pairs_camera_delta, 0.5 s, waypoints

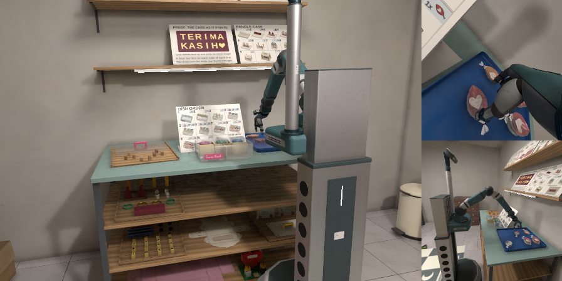R 322 -63 2016, 7 97 24, -25 -21 94, 51, tips 15 2 125, 15 92 126, 6 44 74. Base. Camera 466, -3 -98 -22

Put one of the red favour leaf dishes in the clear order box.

position x=+1 y=+49 z=+12 rotation rx=+0.0 ry=+0.0 rz=+0.1 grip=+1 thumb thumb_x=+0 thumb_y=+0 thumb_z=+0 index index_x=+0 index_y=+0 index_z=+0 middle middle_x=+0 middle_y=+0 middle_z=+0 | base forward=+0 left=+0 turn_left=+0.0
